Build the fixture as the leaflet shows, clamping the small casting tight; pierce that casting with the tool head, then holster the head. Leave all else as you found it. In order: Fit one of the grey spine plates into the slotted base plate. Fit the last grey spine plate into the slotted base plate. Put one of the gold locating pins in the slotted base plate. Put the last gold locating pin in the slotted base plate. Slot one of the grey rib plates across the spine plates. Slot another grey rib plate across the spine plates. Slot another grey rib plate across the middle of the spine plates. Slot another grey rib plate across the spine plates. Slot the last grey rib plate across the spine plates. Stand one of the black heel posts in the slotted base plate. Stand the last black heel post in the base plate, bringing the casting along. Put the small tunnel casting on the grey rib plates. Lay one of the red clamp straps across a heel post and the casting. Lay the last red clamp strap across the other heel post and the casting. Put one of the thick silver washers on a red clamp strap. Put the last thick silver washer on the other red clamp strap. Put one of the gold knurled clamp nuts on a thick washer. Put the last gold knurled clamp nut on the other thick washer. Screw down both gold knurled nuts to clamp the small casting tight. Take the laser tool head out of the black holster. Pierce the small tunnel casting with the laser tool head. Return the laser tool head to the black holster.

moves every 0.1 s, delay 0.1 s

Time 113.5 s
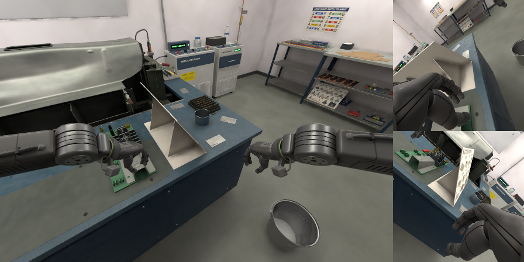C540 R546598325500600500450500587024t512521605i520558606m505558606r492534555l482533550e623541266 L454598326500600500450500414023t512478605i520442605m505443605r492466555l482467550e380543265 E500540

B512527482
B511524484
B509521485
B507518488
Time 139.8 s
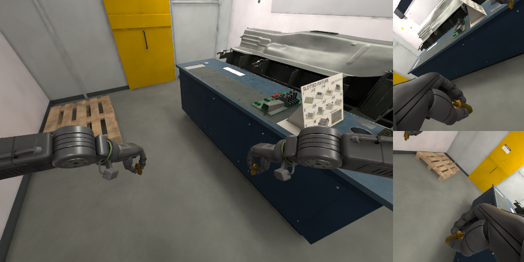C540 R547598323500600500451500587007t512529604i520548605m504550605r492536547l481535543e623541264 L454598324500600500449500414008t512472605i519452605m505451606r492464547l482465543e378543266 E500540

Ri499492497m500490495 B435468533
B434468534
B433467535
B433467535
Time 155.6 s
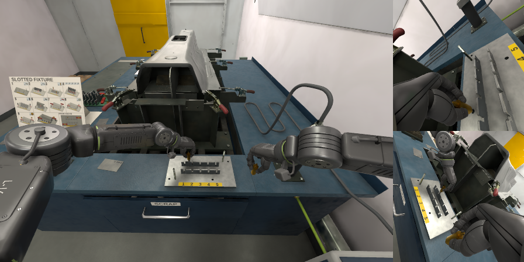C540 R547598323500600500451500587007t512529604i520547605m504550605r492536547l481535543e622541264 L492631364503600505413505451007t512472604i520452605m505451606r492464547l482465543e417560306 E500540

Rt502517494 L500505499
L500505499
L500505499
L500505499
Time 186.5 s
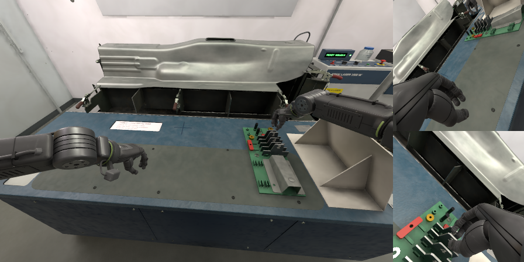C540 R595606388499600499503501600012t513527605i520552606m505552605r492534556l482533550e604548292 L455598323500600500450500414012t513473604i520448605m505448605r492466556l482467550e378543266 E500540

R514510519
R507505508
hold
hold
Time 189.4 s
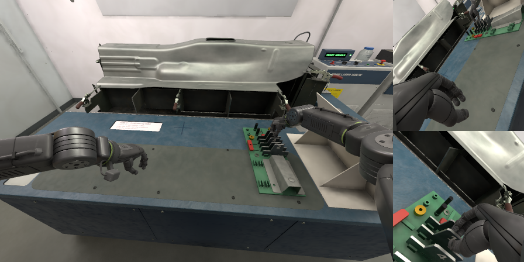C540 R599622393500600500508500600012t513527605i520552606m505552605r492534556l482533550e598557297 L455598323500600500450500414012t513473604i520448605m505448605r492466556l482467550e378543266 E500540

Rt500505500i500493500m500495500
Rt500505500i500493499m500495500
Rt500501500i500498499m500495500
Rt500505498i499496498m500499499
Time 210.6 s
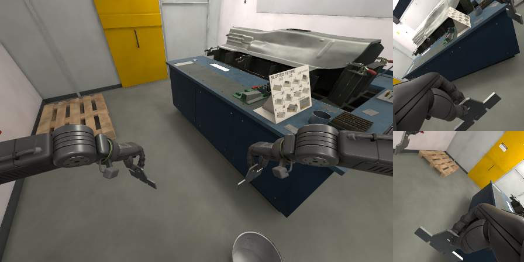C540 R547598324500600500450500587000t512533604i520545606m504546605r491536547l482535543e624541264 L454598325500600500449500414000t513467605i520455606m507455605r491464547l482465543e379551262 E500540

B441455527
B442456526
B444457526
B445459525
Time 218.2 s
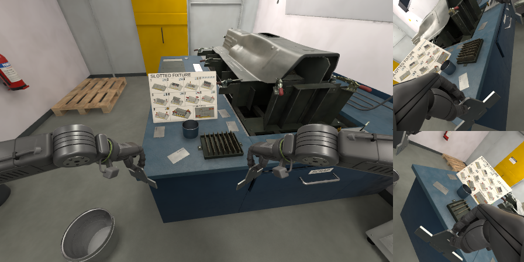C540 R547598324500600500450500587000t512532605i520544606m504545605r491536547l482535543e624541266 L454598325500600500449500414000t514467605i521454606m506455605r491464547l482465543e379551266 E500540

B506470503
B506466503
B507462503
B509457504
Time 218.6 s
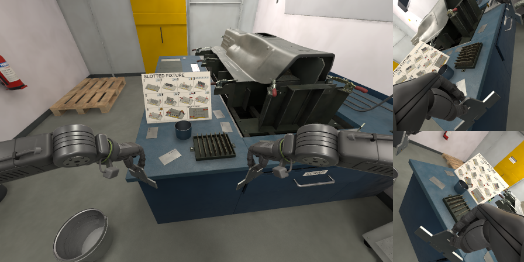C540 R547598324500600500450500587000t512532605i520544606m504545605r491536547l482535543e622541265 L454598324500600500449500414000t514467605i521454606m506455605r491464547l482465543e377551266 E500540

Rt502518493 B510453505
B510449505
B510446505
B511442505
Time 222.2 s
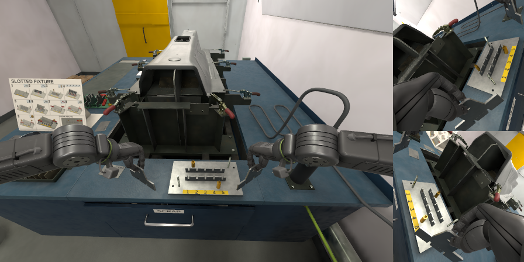C540 R546598324500600500450500587000t512532605i520544606m504545605r491536547l482535543e622541266 L454598324499600500449500414000t513467605i522455606m505454606r491464547l482465543e377551266 E500540

Lt503481492m499509495
hold
hold
hold
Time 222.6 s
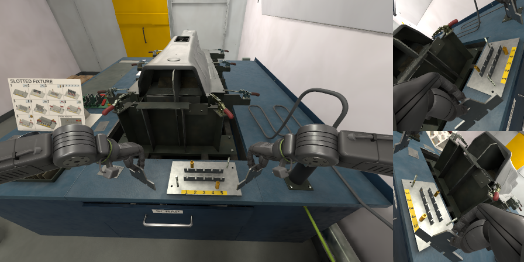C540 R547598324500600500450500587000t512532605i520544606m504545605r491536547l482535543e622541265 L454598324500600500449500414000t513467605i522455606m504454606r491464547l482465543e377551266 E500540

hold
R487498503500493500500
R473496508501486500500
R460495512501480501500 Li496510496m501508496
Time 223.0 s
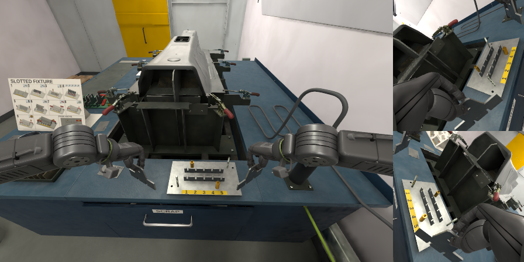C540 R546598325500600500449500586000t512532605i520544606m504545605r491536547l482535543e621541266 L454598325500600500449500414000t513467605i522455606m504455606r491464547l482465543e377551266 E500540

R455495514501478501500
R453495515501477501500e469486539
R452494515501476501500e467488538
R452494515501476502500e465493537
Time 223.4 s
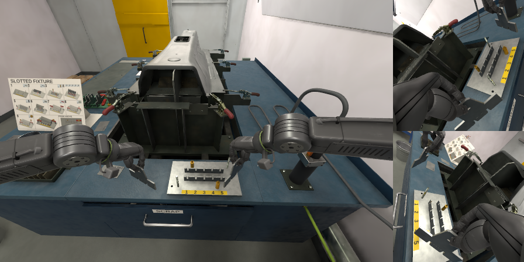C540 R530597330500600500427500568000t512532605i520544606m504545605r491536547l482535543e610535282 L454598324500600500449500414000t514467605i520455606m506455606r491464547l482465543e377551266 E500540

R452494515501476502500e465498535
R452494515501476502500e463503534
R452494515502475501500e462508533
R453494515502475501500e461514532
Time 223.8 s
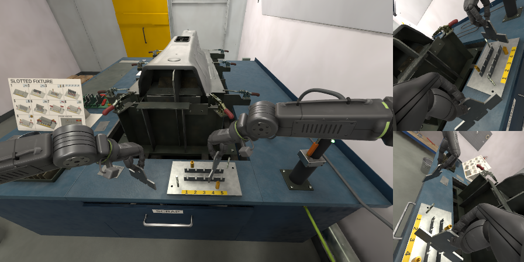C540 R513595336499600500411499545000t512532605i520544606m504545605r491536547l482535543e598535294 L454598324500600500449500414000t514467605i520455606m506455606r491464547l482465543e377551266 E500540

R453495515501476502500e460518530
R455501514501477502500e459523528
R459508512501479502500e461526524
R471521508501485502500e471525517
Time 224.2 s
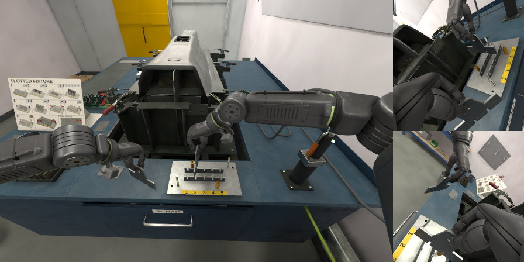C540 R497595341498600501402498518000t512532605i520544606m504545605r491536547l482535543e584542304 L454598324500600500449500414000t514467605i520455606m506455606r491464547l482465543e377551266 E500540

R484532504501492501500
R495538501
R500537499
R501525498
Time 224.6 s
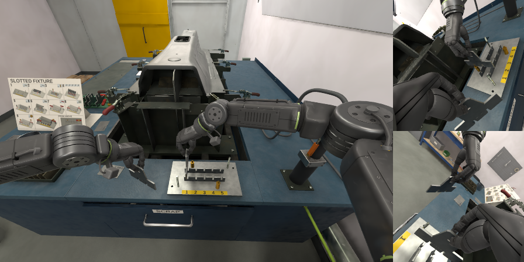C540 R491606343497600501400497508000t512532605i520544606m504545605r491536547l482535543e579550307 L454598324500600500449500414000t514467605i520455606m506455606r491464547l482465543e377551266 E500540

R501512498
hold
hold
hold
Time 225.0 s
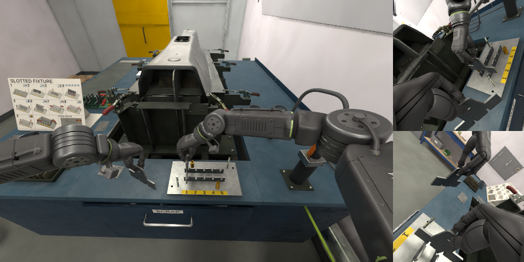C540 R491611343497600502400497508000t512532605i520544606m504545605r491536547l482535543e579551307 L454598324500600500449500414000t514467605i520455606m506455606r491464547l482465543e377551266 E500540

Li497511495m499509495
hold
R502499499
hold
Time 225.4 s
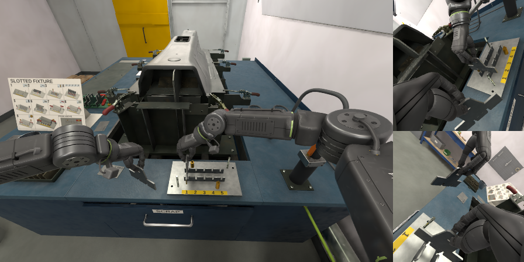C540 R491611343497600502400497508000t512532605i520544606m504545605r491536547l482535543e579551307 L454598324500600500449500414000t514467605i520455606m506455605r491464547l482465543e377551266 E500540

hold
hold
hold
R501500499500499501500
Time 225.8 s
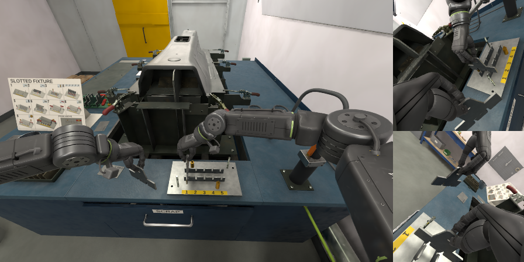C540 R492611343497600502400497508000t512532605i520544606m504545605r491536547l482535543e579552307 L454598324500600500449500414000t514467605i520455606m506455605r491464547l482465543e377551266 E500540

R501502499500499502500
R501504499
R501505499
R501505498
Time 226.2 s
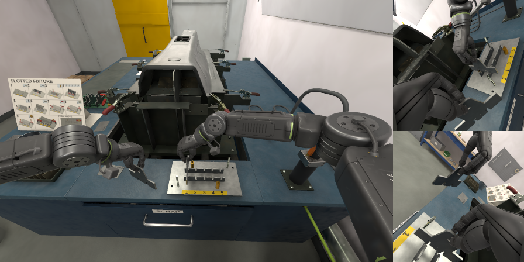C540 R492613343495600501400495507000t512532605i520544606m504545605r491536547l482535543e580553307 L454598324500600500449500414000t514467605i520455606m506455605r491464547l482465543e377551266 E500540

R501505498
R501506498
R501506499
R501506499
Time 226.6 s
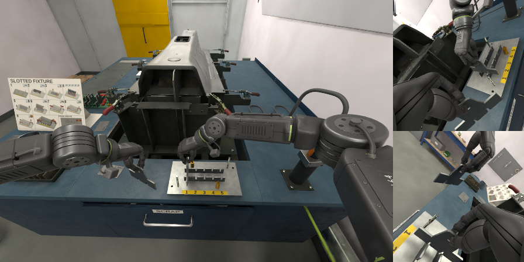C540 R492615343495600501400495507000t512532605i520544606m504545605r491536547l482535543e580555307 L454598324500600500449500414000t514467605i520455606m506455605r491464547l482465543e377551266 E500540

R501505499
R501505499
R501505499e496502502
R501506498e497501501
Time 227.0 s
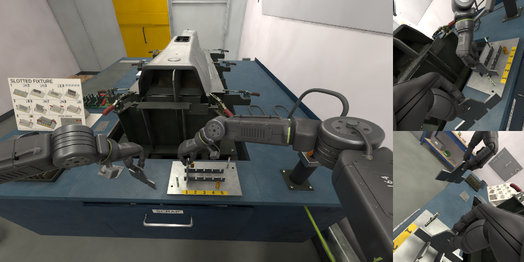C540 R492618343495600501400495507000t512532605i520544606m504545605r491536547l482535543e579556307 L454598324500600500449500414000t514467605i520455606m506455605r491464547l482465543e377551266 E500540

R501506498
R501505499
R501505499
R501503499
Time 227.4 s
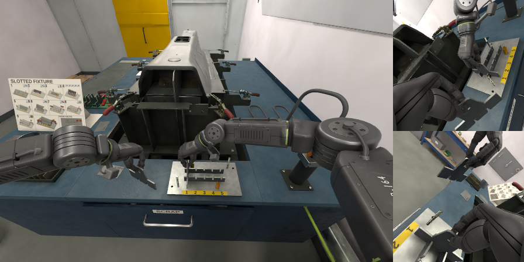C540 R492621343495600501400495507000t512532605i520544606m504545605r491536547l482535543e579557307 L454599324500600500449500414000t514467605i520455606m506455605r491464547l482465543e377551266 E500540

Lt502481492i498510496m498509495
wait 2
R501500499t502510497i499495498m500496498
Rt501500500i500499500m500499500
Rt500499500i500501500m500501500
Rt500499500i500502500m500502500
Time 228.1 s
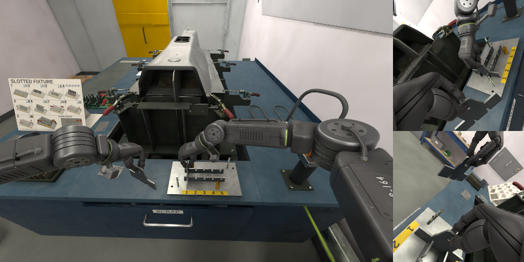C540 R492621343495600501400495507002t512531605i520545606m504546606r491536547l482535543e579557307 L454599324500600500449500414000t514467605i521455606m505455605r491464547l482465543e377551266 E500540

Rt500499500i500502500m500502500
Rt500498500i500503500m500503500
Rt500495500i500506500m500505500r500498502l500499503
Rt501497500m501504500r500498503
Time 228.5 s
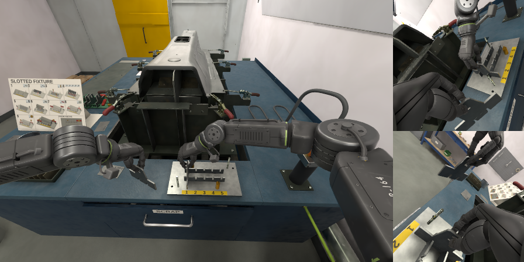C540 R492621343495600501400495507008t512528605i520549606m504550605r491536548l482535543e579558307 L454599324500600500449500414000t514467605i521455606m505455605r491464547l482465543e377551266 E500540

Rm501502500r500499505l500498505
Ri500501500l500500503
Rr500500502l500500502
Rr500500502l501500501
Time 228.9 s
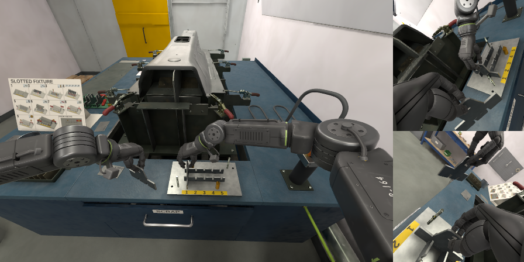C540 R492621343495600501400495507013t513527605i520553606m505552605r492534553l482533548e579558307 L454599324500600500449500414000t514467605i521455606m505455605r491464547l482465543e377551266 E500540

Rl501500501
Rr500500502l500500501
Rl500500501
Rr500500501
R501497499r500500501 L503498499500501500500
R501487498 L511497503501506500500
R503475498500501500500l501500501 L521497507501513500500
R514469494499507500500 L529496510502518499500
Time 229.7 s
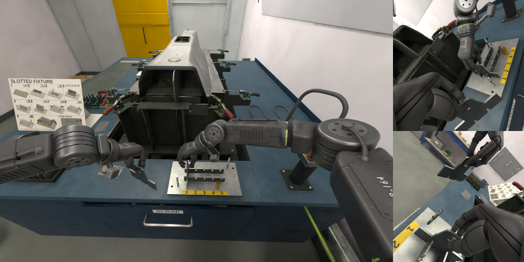C540 R492619343495600501400495507013t513527605i520553606m505552605r492534555l482533549e580556307 L456598325500600500446500416000t514467605i521455606m505455605r491464547l482465543e379550269 E500540

R527470489499514500500e528470487 L533496512502521499500
R539476485499519499500e537465480 L535496512502522499500
R544482483499521499500e538467476 L536496512502523499500
R546487483499522499500e537470473 L536495513502523499500
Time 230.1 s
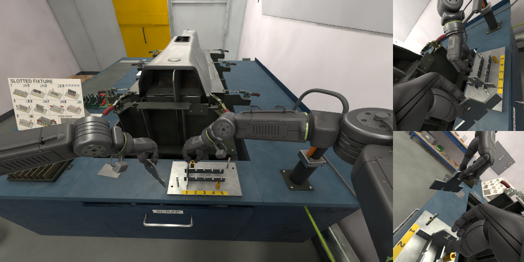C540 R501609340496600502403496523013t513527605i520553606m505552605r492534555l482533550e590544301 L467597329501600502427502432000t514467605i521455606m505455605r491464547l482465543e384549278 E500540

R545489482499523499500 L536495513502523499500
R545490482498523499500 L535495513502523499500
R545490482498523499500 L535495513503523498500
R546490482498523499500 L535496513503522498500
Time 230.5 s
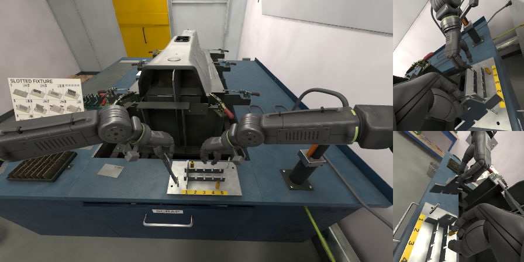C540 R516605334497600502412497548013t513527605i520553606m505552605r492534555l482533550e603537290 L479596334502600503411503454000t514467605i521455606m505455605r491464547l482465543e393549289 E500540

R546490483499523499500 L535496513502522498500
R545490483499523499500 L535496513502522499500e532503527
R545490483499523499500 L534497512502523499500
R545490482499523498500 L532503512503521499500
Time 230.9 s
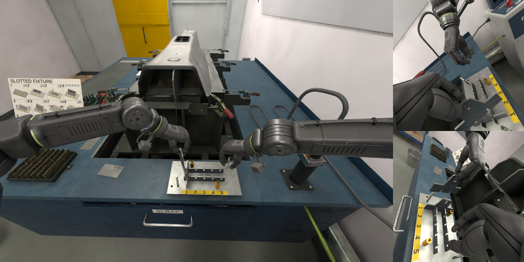C540 R532602329498600501428498570013t513527605i520553606m505552605r492534555l482533550e615538277 L491595339505600504402505479000t514467605i521455606m505455605r491464547l482465543e403550298 E500540

R543490483499522498500 L528512510502519499500
R535492486499518498500 L520524507502513499500
R525494490499513499500 L510533503
R513497494499507499500 L503537501
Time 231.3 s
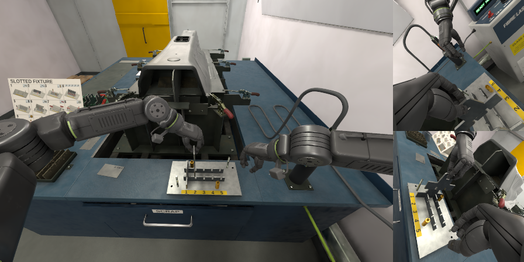C540 R545599324499600501447499585013t513527605i520553606m505552605r492534555l482533550e622542265 L499600343506600505400506500000t514467605i521455606m505455605r491464547l482465543e411556303 E500540

R505498497 L499535499e502517500
L499523499e503510501
L499511499
hold
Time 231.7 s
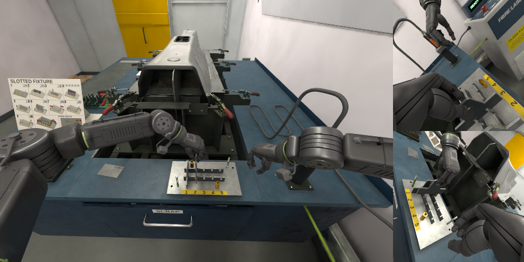C540 R548598323500600500451500587013t513527605i520553606m505552605r492534555l482533550e623542263 L500611343507600505400507501000t514467605i521455606m505455605r491464547l482465543e412561303 E500540

hold
hold
Lt501481492
hold
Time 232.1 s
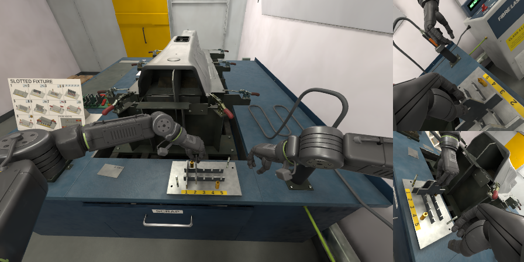C540 R548598323500600500451500587013t513527605i520553606m505552605r492534555l482533550e623542263 L500612343507600506400507501000t514467605i521455606m505455605r491464547l482465543e412561304 E500540

hold
R498500499
hold
hold
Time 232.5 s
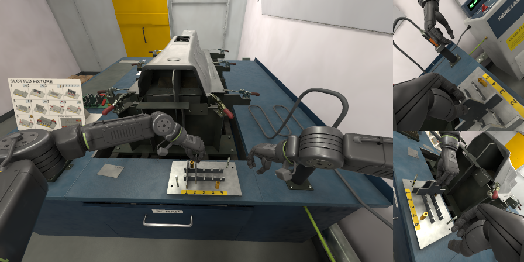C540 R547598323500600500451500587013t513527605i520553606m505552605r492534555l482533550e623542264 L500612343507600506400507501000t513467605i521455606m505455605r491464547l482465543e412561304 E500540

R499499499
hold
hold
L499501498500501500500
L498502498501502500500
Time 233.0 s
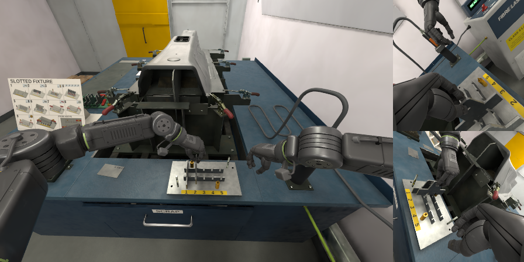C540 R547598323500600500451500587013t513527605i520553606m505552605r492534555l482533550e623542264 L500612343507600506400507501000t513467605i521455606m505455605r491464547l482465543e412561303 E500540

L498502499
L498501499
hold
hold
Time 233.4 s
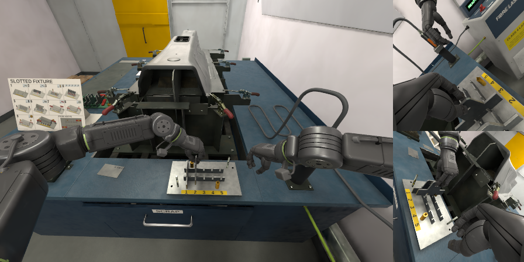C540 R547598323500600500451500587013t513527605i520553606m505552605r492534555l482533550e623542264 L500613343507600506400507503000t513467605i521455606m505455605r491464547l482465543e412562303 E500540

hold
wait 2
L499499499
L499501499501500501500
L499503499i496511495
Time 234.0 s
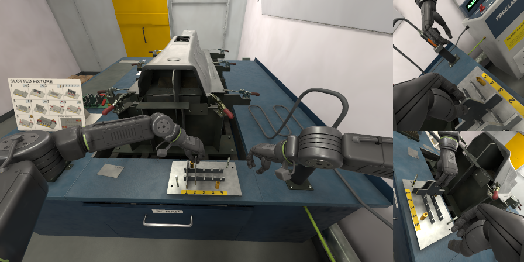C540 R547598323500600500451500587013t513527605i520553606m505552605r492534555l482533550e623542264 L500613343507600506400507503000t513467605i521455606m505455605r491464547l482465543e412562303 E500540

L500504499
L500505499
L500505499
L499505499
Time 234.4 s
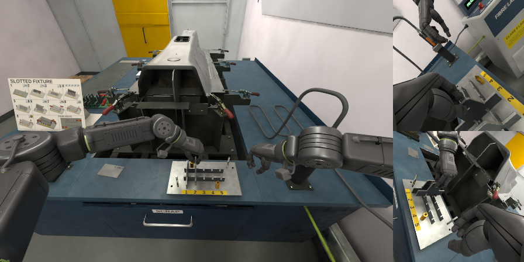C540 R547598323500600500451500587013t513527605i520553606m505552605r492534555l482533550e623542264 L500615343506600507400506503000t513467605i519455606m505455605r491464547l482465543e412563303 E500540

L499505499
L499505499
L500505499
L500505498
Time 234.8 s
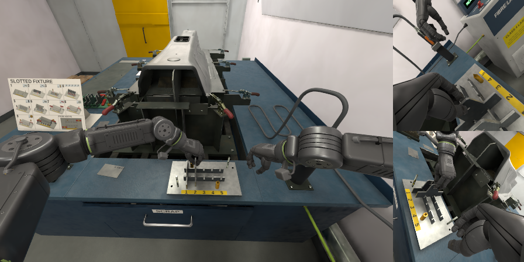C540 R547598323500600500451500587013t513527605i520553606m505552605r492534555l482533550e623542264 L499617343506600507400506503000t513467605i519455606m505455605r491464547l482465543e412564303 E500540

L500505498
L499505498
L499505499
L499505499
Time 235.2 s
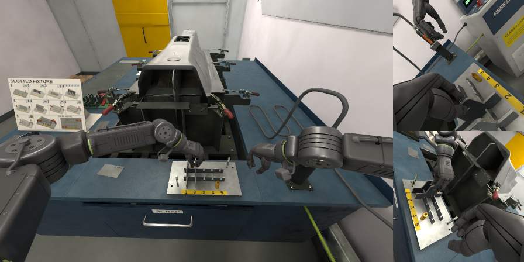C540 R547598323500600500451500587013t513527605i520553606m505552605r492534555l482533550e623542264 L500619343506600507400506503000t513467605i519455606m505455605r491464547l482465543e412565303 E500540

L500505499
L500504499
hold
L499500499
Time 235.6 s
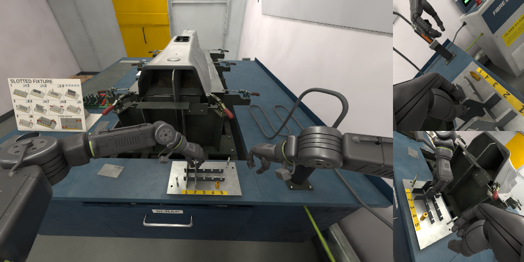C540 R547598323500600500451500587013t513527605i520553606m505552605r492534555l482533550e623542264 L500621343506600507400506503000t513467605i519455606m505455605r491464547l482465543e413566303 E500540

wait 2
L499501499t500491497i499506498m500504498
Lt500501500i500501500m500501500
Li500499500m500499500
Lt500501500i500498500m500498500
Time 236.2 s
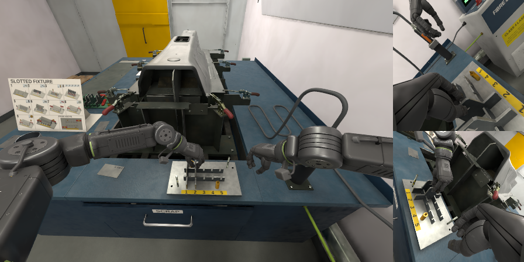C540 R547598323500600500451500587013t513527605i520553606m505552605r492534555l482533550e623542264 L499622343506600507400506503002t513469605i519454606m505454606r491464547l482465543e413566303 E500540

Lt500501500i500497500m500497500
Lt500502500i500497500m500497500
L500499499t500505500i500495500m500495500r500501503l500500502
Ll500501503
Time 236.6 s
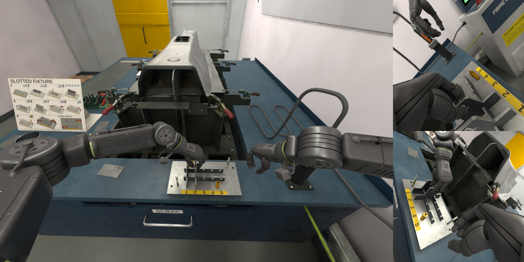C540 R547598323500600500451500587013t513527605i520553606m505552605r492534555l482533550e623542264 L499622343506600507400506503008t512471605i519450606m505450606r491464547l482465543e413566303 E500540

Lt500502500r500502506l500502505
Lr500500504
Li501500499r500500502l500500502
Lr500500502l501500501
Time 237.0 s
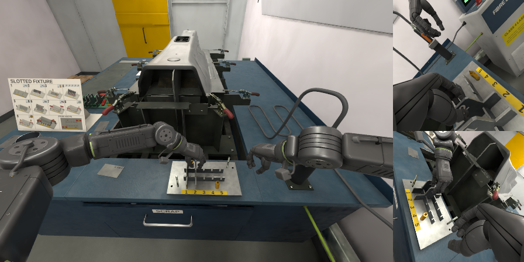C540 R547598323500600500451500587013t513527605i520553606m505552605r492534555l482533550e623542264 L500622343506600507400506503013t512474605i520448605m505447606r491466553l482467548e413566303 E500540

Ll501500501
hold
Lr500500502l500500501
Ll500500501
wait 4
L500500499
hold
hold
L499486499500499500500
R500499499 L498473498500498500500e496485500
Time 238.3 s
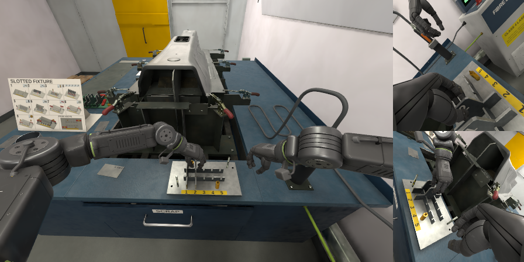C540 R547598323500600500451500587013t513527605i520553606m505552605r492534555l482533550e623542264 L500622343506600507400506503013t512473605i520448605m505447606r492466556l482467550e413566303 E500540

L490465494500493500500e486478495
L481466490499487500500e478474490
L472474487498482500500
L468482485497479500500
